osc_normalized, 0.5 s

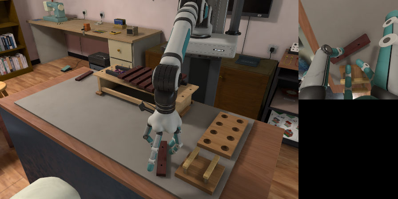R 794 36 69, 0 0 -100, -27 96 0, 45, tips 0 -30 147, 113 -36 129, 18 25 147, -18 25 147, -112 -36 129. Base. Camera 1327 190 571, -81 -31 -50, -36 93 0

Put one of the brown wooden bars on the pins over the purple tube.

[0.003, -0.011, -0.234, -0.002, 0.005, -0.014, 0.44, 0.000, 0.000, 0.000, 0.000, 0.000, 0.000, 0.000, 0.000, 0.000, 0.000, 0.000, 0.000, 0.000, 0.000, 0.000, 0.000, 0.000, 0.000]
